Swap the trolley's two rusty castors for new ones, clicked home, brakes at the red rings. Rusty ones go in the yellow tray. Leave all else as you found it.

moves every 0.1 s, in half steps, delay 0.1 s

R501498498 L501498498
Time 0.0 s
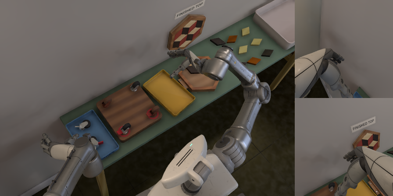C561 R542799460422562499502505600104t509490633i525612635m507613635r489613631e647823439 L429803371484565575599506516104t509510633i525388635m506387635r489387631e441735264

R501494498 L501496498
R501486498e499490502 L499488497e499488502
R499476497e500478500 L499476497e499474502
R500466496e500468500 L501464498e500462504
R502456496e499460502 L502456496e499460502
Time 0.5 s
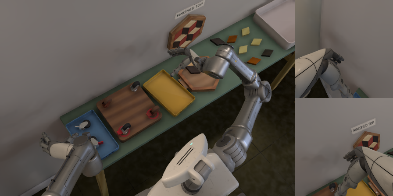C561 R542795460421562498502505600104t509490633i525612635m507613635r489613631e647820439 L429799371484565575599506516104t509510633i525388635m506387635r489387631e441733264

R501446498e496452503 L500446496e500460496
R501448498e496452503 L499448497e501458498
R499452497e497456501 L499454497e502456501
R501456498e499458502 L501456498e501456503
R501456498e500458500 L501456498e501458503
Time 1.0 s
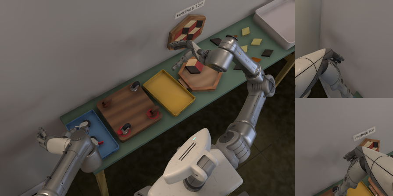C561 R542782460422562498502505600104t509490633i525612635m507613635r489613631e646808439 L429786371484565575599506516104t509510633i525388635m506387635r489387631e441722263

R501460498e500462500 L501460498e500458504
R499458497e497462501 L501460498e500458504
R499460497e497464501 L499462497e500458504
R502458496e500462500 L500460496e501458503
R502458496e500460500 L502458496e499458502
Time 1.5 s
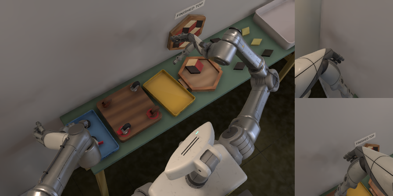C561 R542771460422562498502505600104t509490633i525612635m507613635r489613631e646797439 L429775371484565575599506516104t509510633i525388635m506387635r489387631e441710263

R501458498e499460502 L502458496e500458504
R499460497e497462501 L499460497e500458504
R499458497e497462501 L499460497e500458504
R501456498e499460502 L501456498e500458504
R501458498e500460500 L501458498e500458504
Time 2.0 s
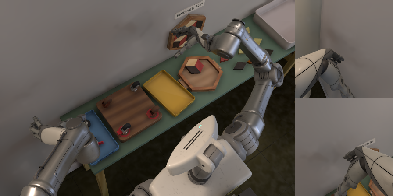C561 R542760460422562498502505600104t509490633i525612635m507613635r489613631e646786439 L429764371484565575599506516104t509510633i525388635m506387635r489387631e441699263

R502460496e500462500 L499460497e500458504
R502464496e501466498 L500466496e501456507
R499474497e502474496 L502474496e500458512
R499486497 L501486498e499476511
R501496498
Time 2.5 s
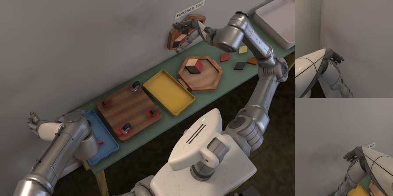C561 R542751460422562499502505600104t509490633i525612635m507613635r489613631e647776439 L429755371484565575599506516104t509510633i525388635m506387635r489387631e441688264

hold
hold
hold
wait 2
Lr499511501
Lr499545493
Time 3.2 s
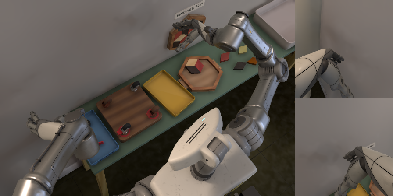C561 R542751460422562499502505600104t509490633i525612635m507613635r489613631e647775439 L429755371484565575599506516104t509510633i525388635m506387635r489387631e441688264

Li501500500r500563468
Lr501552444
Lr502523451
hold
Lr500500492
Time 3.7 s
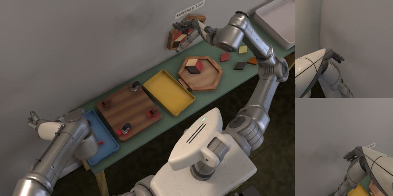C561 R542751460422562498502505600104t509490633i525612635m507613635r489613631e647775439 L429755371484565575599506516104t509510633i526388635m506387635r489457580e441688264

hold
hold
Rr499489501
Rr499455493
Ri501500500r500437468
Rr501448444
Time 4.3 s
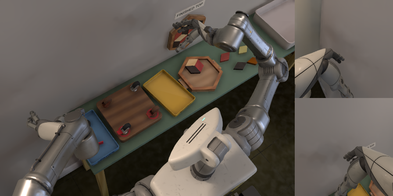C561 R542751460422562498502505600104t509490633i525612635m507613635r488594632e647775439 L429755371484565575599506516104t509510633i526388635m506387635r489457572e441688264

Rr502477451
hold
Rr500501492
hold
Rr500500499 L500498496
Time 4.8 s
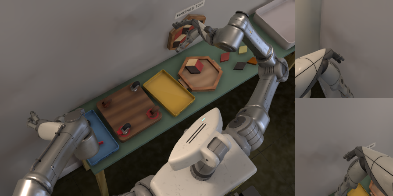C561 R542751460422562498502505600104t509490633i526612635m507613635r489544572e647775439 L429755371484565575599506516104t509510633i526388635m506387635r489457572e441688264

L493500492
L483502489
L473506483499500497500
L465512476
L462522474497500496500
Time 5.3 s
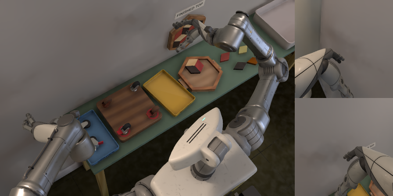C561 R542751460421562498502505600104t509490633i526612635m507613635r489543572e647775439 L425756369485565574599505515104t509510633i526388635m506387635r489457572e438692260

L459532475496502495500
L460544481495506493500
L468560487493510492500e447596468
L480574496491514491500e443608483
L493584508490520490500e441620495
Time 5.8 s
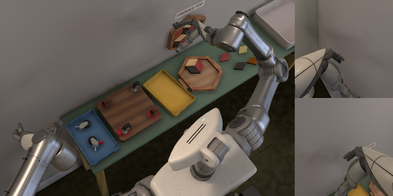C561 R542751460421562498502505600104t509490633i526612635m507613635r489543572e647776439 L415769364494570572600500509104t509510633i526388635m506387635r489457572e426713250

L513592523489528492500e441632511
L534598542488534493500e440640535
L557600554488538493500e445638559
L578596566489544496500e453624573
L597588569489550499500e463614584
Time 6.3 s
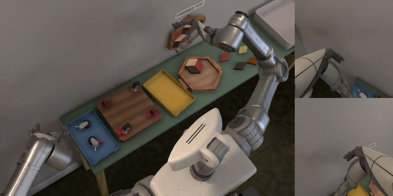C561 R541751460422562499502505600104t509490633i526612635m507613635r489543572e647775439 L425796375520577561597491479104t509510633i526388635m506387635r489457572e410748256

L609576567490552501500e473604595
L617566562491552504500e483590605
L616556555493550508500e491572604
L612546545495546509500e497556601
L602536535495542509500e502542592
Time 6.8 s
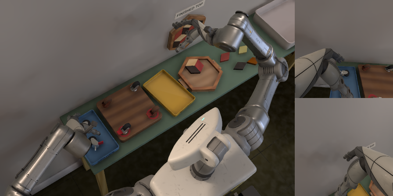C561 R542751460422562499502505600104t509490633i526612635m507613635r489543572e647775439 L456816391541583539577492437104t509510633i526388635m506387635r489457572e404774282

L587526525498536508500e503532573
L567518514499528506500
L548512508500520504500
L526506503501512503500
L510500499
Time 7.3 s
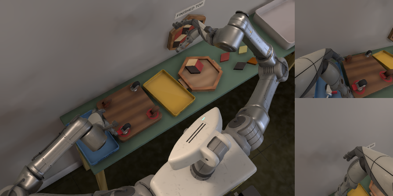C561 R542751460422562499502505600104t509490633i526612635m507613635r489543572e647775439 L475823396544586525557494418104t509510633i526388635m507387635r489457572e405783301

hold
hold
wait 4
L500498496
hold
hold
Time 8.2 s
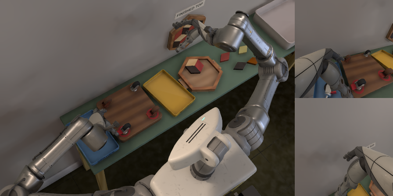C561 R542751460422562498502505600104t509490633i526612635m507613635r489543572e647775438 L475823396544586525557495418104t509510633i526388635m506387635r489457572e405783302

hold
R488512493501496498500t501505501i500496501m500497500 L505502503t501495501i500504501m500503500
R474528490503494495500t501509501i500493501m500493500 L510506510500498500500t501491501i500508501m500507500
R457546488502490492500t502511500i500490500m500490500 L521512520501496498500t502489500i500510500m500510500
R444562485503486490500t502510500i500490500m500489500 L531520531504494497500t502490500i500510500m500511500
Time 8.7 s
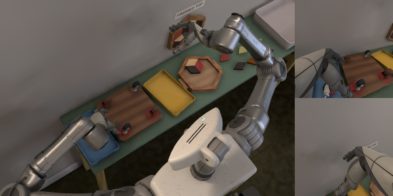C561 R538756459423564497499504600093t510497634i526606636m506608635r489543572e645776439 L477824398544586525557495418093t510503634i526394636m506393635r489457572e406784303

R437574481504482489500t502509500i500491499m500489500e452538512 L540528543505492496500t502491500i500509500m500511500
R432578479505482487500t502509500i500491500m500490500e447542514 L550534550505490496500t502491500i500510500m500510500
R429578479505482487500t502510500i500490500m500490500e445540513 L555536553506488497500t502490500i500510500m500510500
R429578479505480487500t502511500i500490500m500490500e449542511 L554536555506488497500t502489500i500510500m500510500
R432578479505480487500t502509500i500490500m500489500 L553538552506490497500t502490500i500510500m500511500
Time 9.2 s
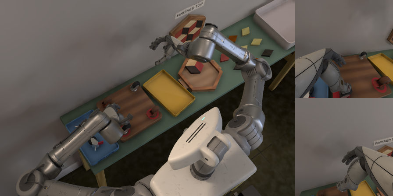C561 R520777454433573487482501598061t512513634i526590636m506590635r489543572e633786443 L489832412545583532564495423061t512487634i526411636m506410635r489457572e414799319

R430580478506482489500t500508499i500496499m500495499r500500499 L551538549506490497500t502491500i500510500m500511500
R429580479506482489500t500498500i500499500m501500500r501500500 L542538539506490497500t501492500i500506499m500505500
R429578479507482488500t500499500i500498500m500498500 L531538531505492496500t500498500i500506500m500505500
R429578479507482488500t500505500i500497500m500497500e437538498 L518534517t500498500m500504500
R427580478506480489500t502521496i499490498m500490497r500500497e438540493 L510526508503498499500t500498500i500502500m500502500
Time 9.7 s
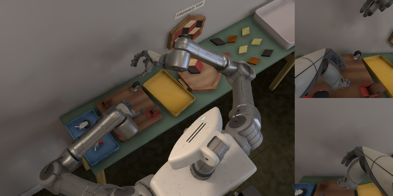C561 R501799449445581480465499594048t513518634i526582635m507583635r490543571e618795444 L501843423545580539570496428038t514476634i526423636m506422635r489457572e427812331

R427580478506480489500t500501500i500499500m500499500r499500500e440538492 L504518502t501486497i499506498m500506498r500499497
R430580478506482489500t499494501i500502501m500502501 L501512498t500499500i500500499m500501500r500499500
R432578479506482489500 Li500499500
R434578480505482491500 Lr500500501
R442572482504486493500 Li500499501
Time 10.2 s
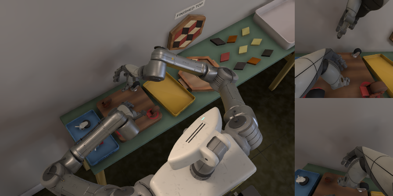C561 R482822443458587475448500585044t514521634i525581636m507581635r489543571e602803443 L501847424545580540570496429032t515473634i525425635m506425635r489456571e429815330

R454562484505492496500
R471546486504496497500
R483530489e483522486 L501498498
R494514494
R499504497
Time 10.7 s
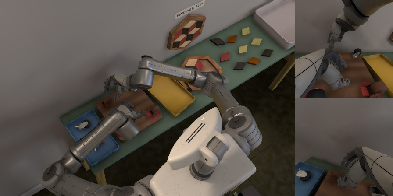C561 R473836440463589474443500582044t514521634i525581636m507581635r489543571e592809439 L501847424545580540570496429033t514474634i525424636m506425635r489456571e429815330

hold
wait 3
R501496498
R502496496
hold
hold
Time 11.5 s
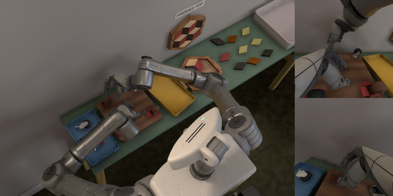C561 R473836440463589474443500582044t514521634i525581636m507581635r489543571e592810439 L501847424545580540570496429033t514474634i525424636m506425635r489456571e429815330

hold
R497504496 L502506496
R494512494 L502514496
R491524491 L502516496
R488534489 L502514496
R486538488500498500500 L502512496e500500500
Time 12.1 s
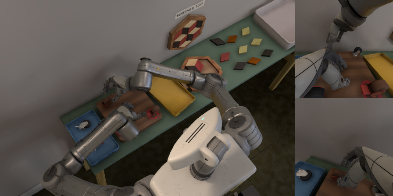C561 R472839439463589474443500582044t514521634i525581636m507581635r489543571e591811438 L502849424545580540570496429033t514474634i525424636m506425635r489456571e430816329

R484534487t500502500i500497500m500498500 L501512498e494488506
R490526490t501506500i500494500m500495500 L503514499m500499500e488472518
R492518493i500494500 L501516498m500498501e483460527
Rt501505500i500494500m500495500 L502518496e484462525
Rt501504500i500494500m500495500 L501518498m499497503e488470521
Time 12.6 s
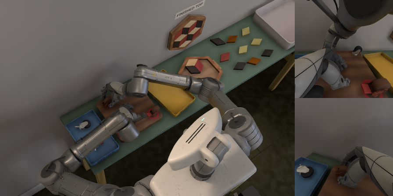C561 R468847436463589474442500582035t514525634i525576636m507577635r489543571e589815435 L502851424545579541570498429033t514475634i525424636m508426633r489456571e427811333

Ri500494500m500495500 L502518496m499496504e495484513
Rt501504500i500494500m500495500
Rt501504500i500499499m500495500 Lm498495505
Rt501504500m500495500 Lm498494506
Rt500507498i499493498m500497498 Lm498493506
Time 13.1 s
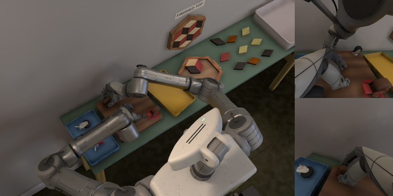C561 R468847436463589474442500582024t515530634i526570636m507570636r489543571e589815435 L502852424544580542570498429032t514475634i525424636m508427632r489456571e425806336

Rt502522492i498485496m499490495r500501497 Lm497492506
Rt504536485i497479493m499483492r500500497 Lm497491506
Rt505539482i497478492m499481491r500500497 Lm497490506
Rt504539482i496478492r500500497 Lm496489506
Rt504539482r500500497
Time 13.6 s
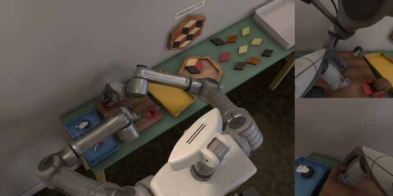C561 R468847436463589474442500582019t516532634i526567635m506568635r489544568e589815435 L502851424544579542570499428032t514475634i525424636m508428634r489456571e425806336

Rt504538482i496482493m499481491r500500497 Lm496488505
R501502503t504538482r500501497
R501502503498502499500t504538483r500501497 Lm496487505
Rt504538483m501480491r500501497
Rt504538483 Lm497486506
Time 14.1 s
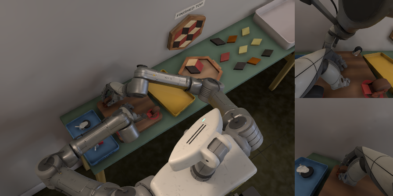C561 R468847436463589474442499581017t516533633i527564635m505569635r489545563e589815435 L502851424544579542570499428033t514475634i525424636m507427635r489456571e425806336

Rt504538482r500501498
Rt504538482 Lm497485506
Rt504538482r500502499
R501498498t504538482 Lm497485506
R501492498t504538482m499480490 Lm497484506
R500488500t504537482
R500484500t504537482i495481492 Lm497483506
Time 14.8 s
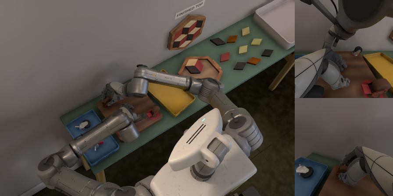C561 R468847436463589474442500582017t516533633i527565635m507569635r489547560e589815435 L502851424544579542570499428033t514475634i525424636m506426635r489456571e425806336

R501484498t504537482
R500484500t504537482 Lm497483505
R500484500t504537483 Lm497482505
R500484500t504537483
R502484501t504537482
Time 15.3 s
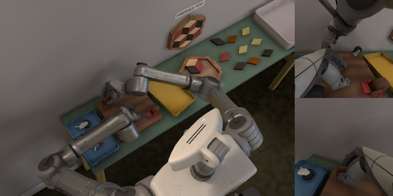C561 R468843436463589474443500582017t516533633i527565635m506569635r489547560e588813436 L502851424544579542570499428034t514475634i525424636m507425635r489456571e425806336

R500482500t504537482
R500478500t504537482 Lm497484505
R500476500t504537482e494494503
R500482500t504537483
Rt504537483
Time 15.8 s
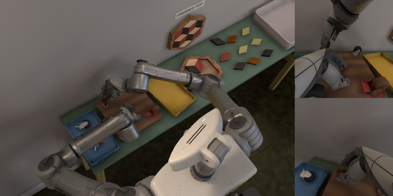C561 R468838436463589474443500582017t516534633i527565635m506569635r489547560e587811438 L502851424544579542570499428034t514475634i525424636m507423635r489456571e425806336

Rt504537483
Rt504537483 Lm497485505
Rt504537483 Lm497486505
Rt504537483
Rt504537483 Lm497487505
R499500502t503537483
Rt503537483
